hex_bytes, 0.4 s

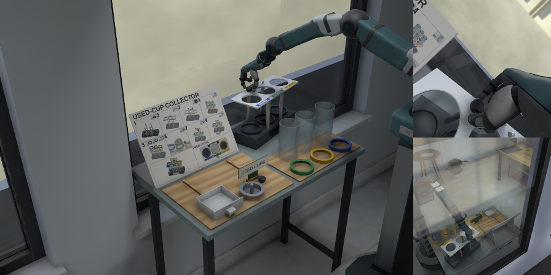R 162 853 1910, 0 100 0, -74 0 67, 20, tips 15 22 124, 15 72 125, 7 44 74. Base. Camera 1077, -1 50 87, 100 3 0

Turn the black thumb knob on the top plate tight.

800800800800800800DC38008408008017D8800800800800800800800
